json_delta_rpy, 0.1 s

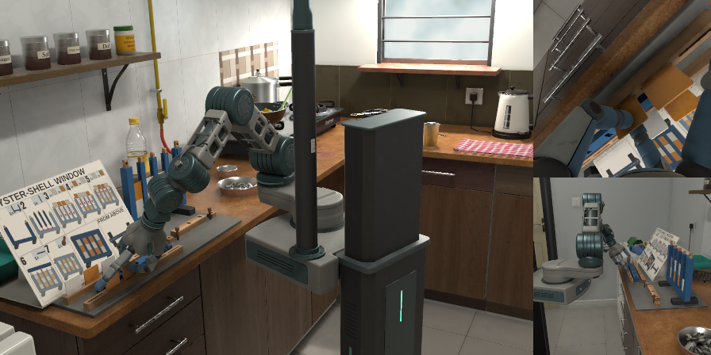R 282 457 874, 47 17 -87, 81 30 50, 0, tips 0 5 147, 126 0 136, 0 20 157, -127 0 135. Base. Camera -1015 1099 1548, 73 -62 -30, -66 -75 -4

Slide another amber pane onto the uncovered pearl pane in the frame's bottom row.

{"arm": {"position": {"x": 0.0, "y": 0.0, "z": 6.0}}}
